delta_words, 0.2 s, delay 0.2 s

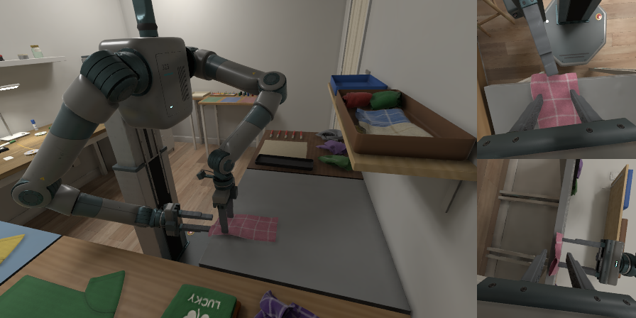R -146 618 665, 99 13 -6, 13 -99 -1, 50. L -73 603 651, 0 100 0, 21 0 98, 70. Camera 1377, -2 46 89, 100 5 0

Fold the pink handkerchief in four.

R right 18 up 1 tipnear 1 cw 2 tipright 5 close 8 L left 1 down 3 tipaway 0
